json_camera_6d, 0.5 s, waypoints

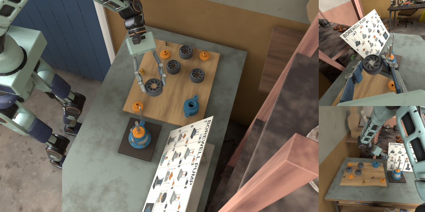R -23 -83 1172, 29 94 17, -94 31 -13, 65. Base. Camera 2054, -2 -45 -89
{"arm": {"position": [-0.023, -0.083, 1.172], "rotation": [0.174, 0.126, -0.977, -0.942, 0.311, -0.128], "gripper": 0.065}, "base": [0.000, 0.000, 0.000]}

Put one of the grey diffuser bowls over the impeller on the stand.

{"arm": {"position": [-0.071, -0.007, 1.104], "rotation": [-0.025, 0.149, -0.989, -1.000, 0.010, 0.026], "gripper": 0.056}, "base": [0.000, 0.000, 0.000]}
